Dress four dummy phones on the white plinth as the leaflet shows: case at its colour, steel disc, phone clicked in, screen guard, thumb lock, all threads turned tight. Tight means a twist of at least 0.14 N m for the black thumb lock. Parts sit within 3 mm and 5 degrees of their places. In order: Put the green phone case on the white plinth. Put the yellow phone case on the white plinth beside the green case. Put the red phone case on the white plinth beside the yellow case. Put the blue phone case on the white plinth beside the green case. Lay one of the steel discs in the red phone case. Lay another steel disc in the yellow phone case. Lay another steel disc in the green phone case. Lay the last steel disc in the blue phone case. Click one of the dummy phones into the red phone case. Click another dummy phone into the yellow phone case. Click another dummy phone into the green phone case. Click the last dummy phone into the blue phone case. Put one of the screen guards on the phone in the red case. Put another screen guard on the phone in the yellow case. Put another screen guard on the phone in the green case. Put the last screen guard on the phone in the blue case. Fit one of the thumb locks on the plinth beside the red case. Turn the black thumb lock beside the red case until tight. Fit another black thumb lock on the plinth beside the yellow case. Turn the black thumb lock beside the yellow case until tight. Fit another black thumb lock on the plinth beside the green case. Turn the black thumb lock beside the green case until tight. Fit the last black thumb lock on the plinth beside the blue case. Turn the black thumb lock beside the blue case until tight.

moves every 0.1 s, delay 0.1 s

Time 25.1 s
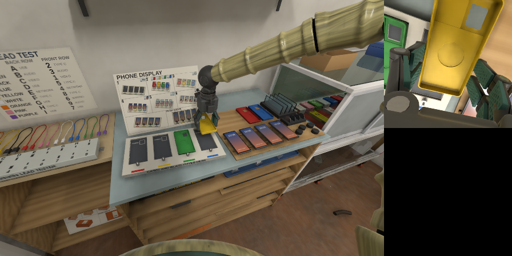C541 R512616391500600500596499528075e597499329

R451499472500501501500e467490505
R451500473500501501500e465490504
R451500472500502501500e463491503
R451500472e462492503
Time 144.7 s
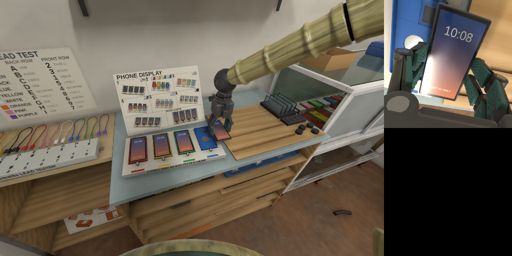C541 R527617385501600500597499525070e599489319

R464508495e474501512
R478507497501501501500e484502509
R490504499
hold
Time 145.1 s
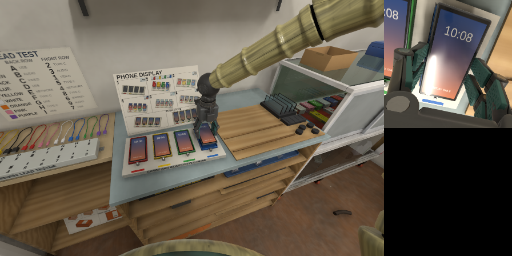C541 R516620383500600500597500523070e591489322

hold
hold
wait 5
R501500500
hold
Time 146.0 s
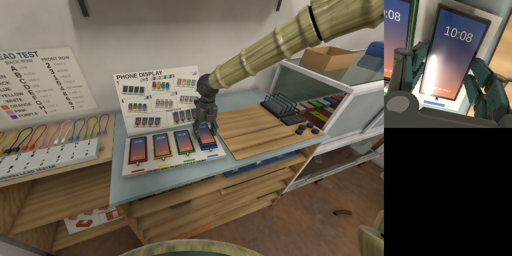C541 R516620383500600500597500524070e591489322

hold
hold
R500502498499500500500
R501505497
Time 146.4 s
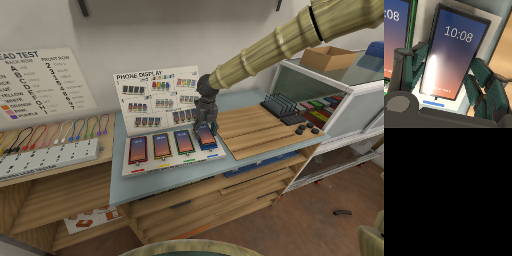C541 R516620383500600500597500524070e591489323

R501505498
R500504499
R499504500
R500504500
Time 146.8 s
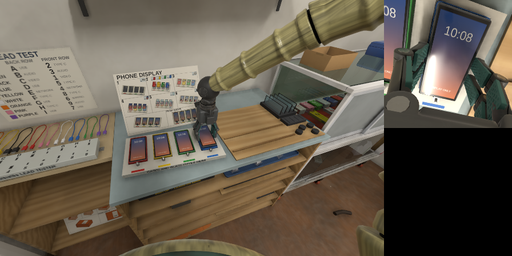C541 R516623383500600499597500524070e591490324

R500503500
R500502500500500501500
hold
hold
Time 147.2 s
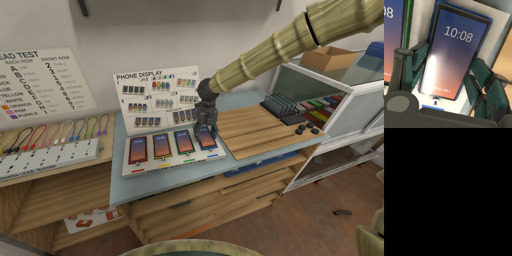C541 R516624383499600499597501524070e591491324

hold
hold
R499500499500500500510
R500500499500500500508
hold
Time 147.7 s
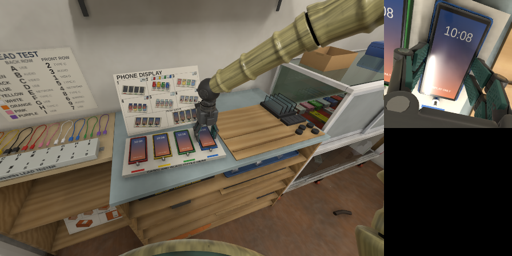C541 R516624383499600499597501524080e591491324

hold
R499498501
R499495501
R499494501500500499460
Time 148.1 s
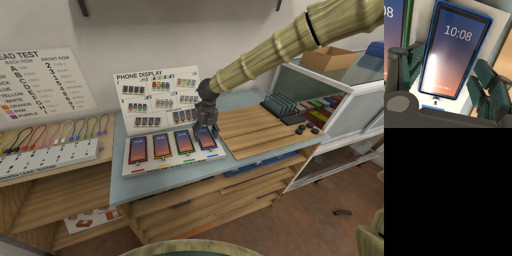C541 R516623383499600499597501524078e591490324

R500496502500500499460
R499499502500500500470
R499501502
R500502501
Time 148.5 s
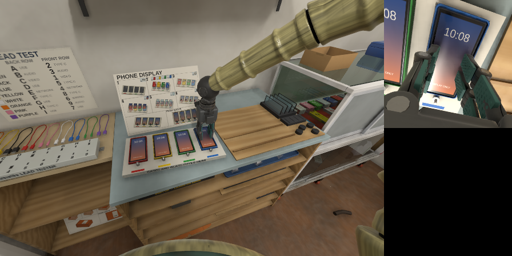C541 R516622383499600499597501524036e591490324

R500502500
R500504499
R500505500
R500506500
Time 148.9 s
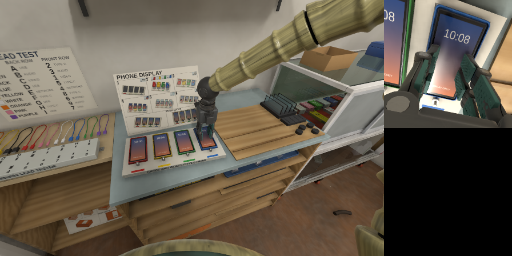C541 R516623384500600499597501524037e590491324

R500509500
R500511500
R500513500e500508506
hold
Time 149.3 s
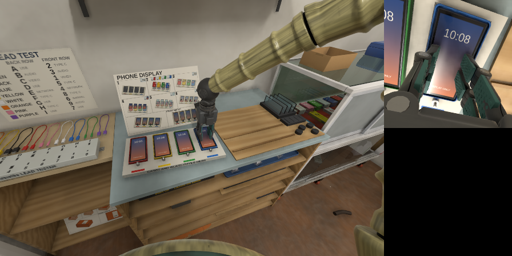C540 R516624384500600500597500523037e590491325

hold
hold
R500503500499500500504
R501493501
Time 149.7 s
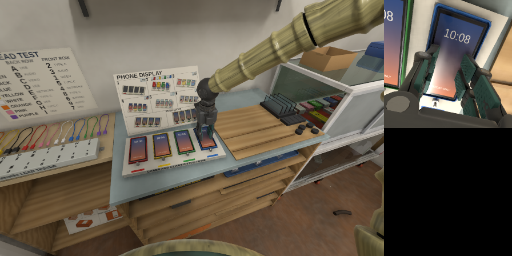C540 R516624384500600500597500523037e590491325

R504478502
R509464504e517490485
R519460510500499500500e525493483
R530464517500499500500e528497483
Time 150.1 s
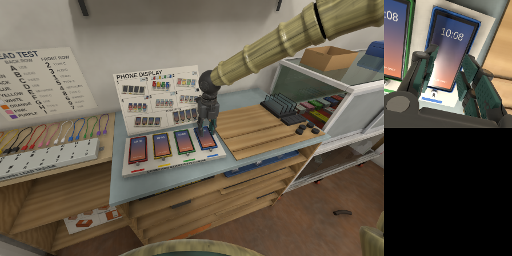C541 R519613385500600499597500524041e597488319

R540477522500499500500e530503487
R546489524500499500485e530509493
R549496526500499500500e528512496
R549500526e526513498
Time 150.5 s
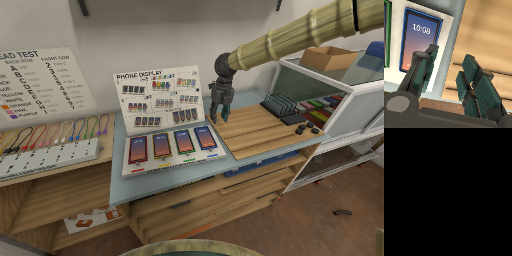C541 R537604395499600499597501525029e610491315

R549500526500499499500e524515499
R549500526e522515499
R549501526501499499500e520515499
R550500527e519515499
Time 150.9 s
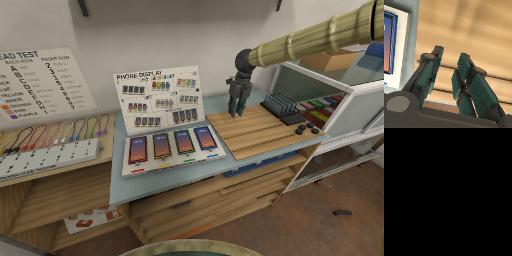C541 R558604406500600499596501526026e620498314

R549500526501498500500e517515500
R548500526e515516502
R548500526500499499500e513516503
R549500526500499499500e511516505
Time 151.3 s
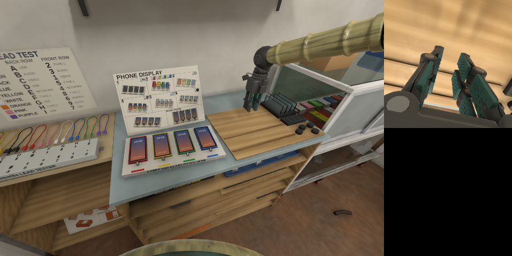C541 R580604418499600500596501529026e627505315

R548500526e510516505
R548499526501499499500e508517506
R548499526501499499500e506518508
R548500526501499499500e504518510
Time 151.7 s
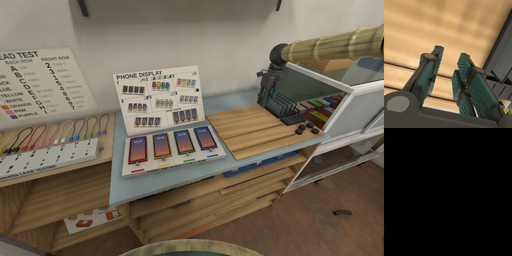C541 R601604429500600500595501530026e631513318

R544502524e502518511
R539504521501499499500e501518512
R529505516
R518505511
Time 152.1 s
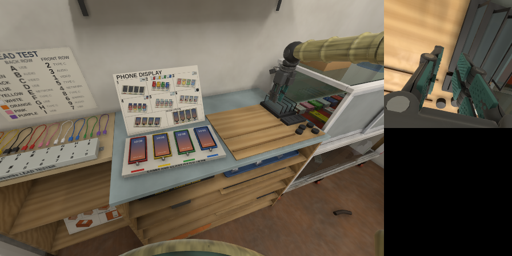C541 R620605439500600500595500531026e632521322

R507503505
hold
hold
hold
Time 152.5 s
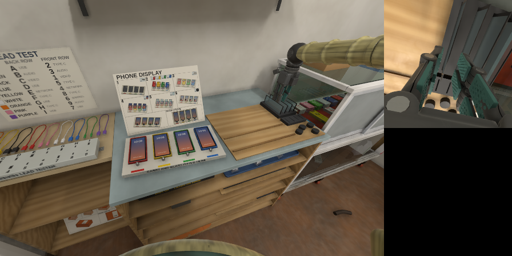C541 R623607441500600500595500531026e632522323

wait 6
R499499500
hold
hold
hold
R498506503
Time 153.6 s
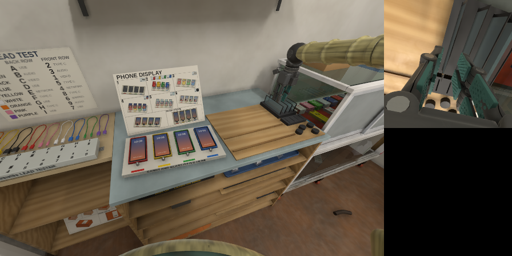C541 R623607441500600500595499531026e631522323

R497512507
R497517508
R498517506
R499515502
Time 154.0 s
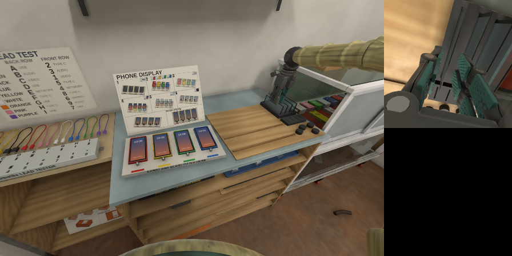C541 R622613444500600500595500531026e629525327

R499512500
R499506500
R499501500
hold
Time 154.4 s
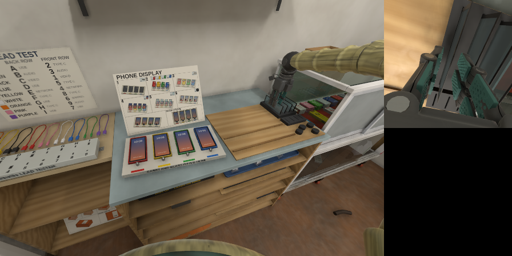C541 R622616444500600500595500531026e629526327

hold
R499499500500500500474
hold
hold
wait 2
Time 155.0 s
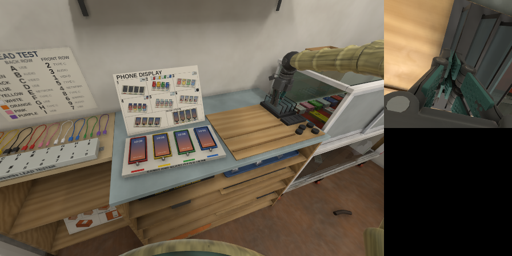C541 R622616444500600500595500531000e629526327

hold
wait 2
R499490499
R498481498
R488477494e501489494
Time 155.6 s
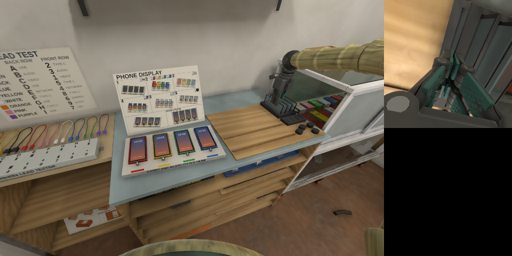C541 R622613444500600501595499531000e629524326

R476480489
R463487484500500499500
R452493479500500498500
R447497476500501498500e491477492
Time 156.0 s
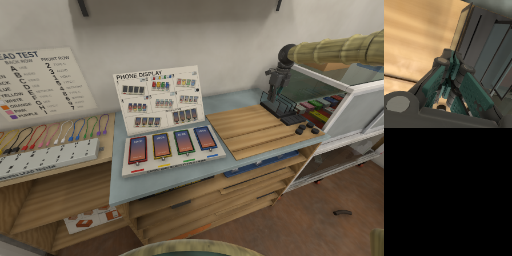C541 R607607437502600501595498531000e627516323

R447498476500501498500e491480493
R448500476e488481495
R447500476500500499500e484480497
R447499476500501498500e482481498
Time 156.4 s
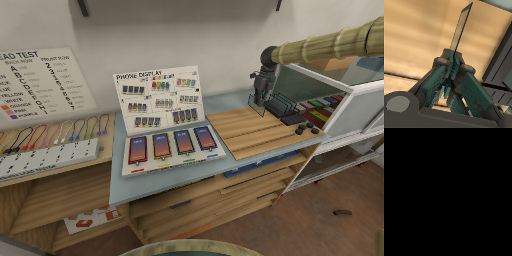C541 R584607427505600502595495530000e622507320

R446499476500501498500e479482500
R447500476500501498500e477482500
R447500477e475482501
R447499477501501499500e473482502
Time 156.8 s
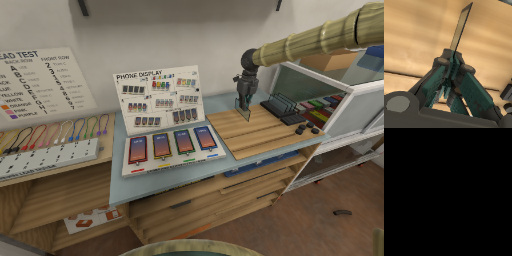C541 R562607417508600502595491529000e612498320

R447499476501501498500e472483502
R447500476e469485503
R447500476500500499500e467486503
R447499476500501498500e466486503
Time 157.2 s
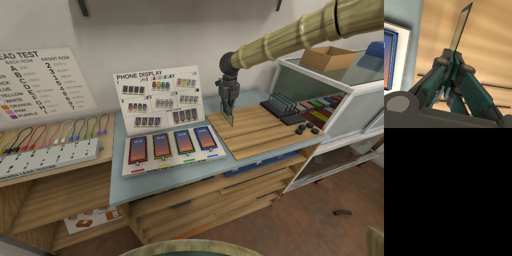C541 R539607406511599504595488528000e598491321

R448499476500501498500e464487503
R447500477500500498500e462488502
R447500476501500499500e461489501
R447499476501501499500e461490501
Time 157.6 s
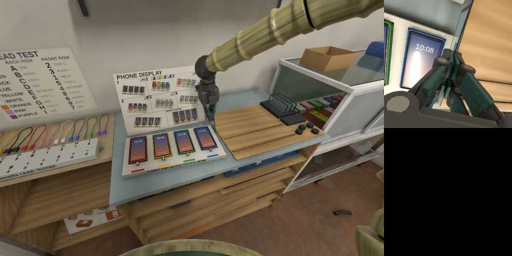C541 R516607396514599504595485527000e582485322

R447499476500501499500e460492501
R448501477500501498500e458494500
R447500477e457495499
R447499476500500498500e457495498
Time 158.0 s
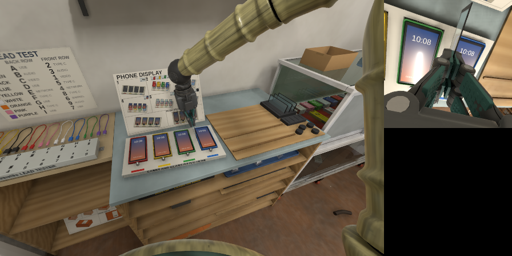C541 R493607386517598505595482526000e563482322

R448499476501500498500e457496498
R448500476501501498500e457498497
R448500476e457500495
R447500476500501499500e456501494
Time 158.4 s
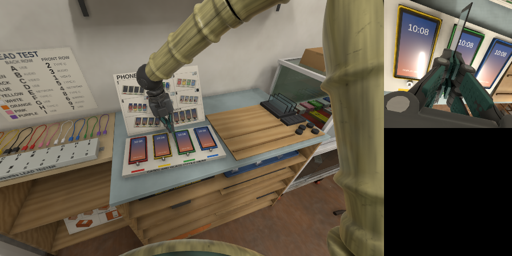C541 R471607375520598506595479525000e544481320

R448500477500500498500e457503494
R452502478501500498500e459505495
R457504480
R467505485500501500500
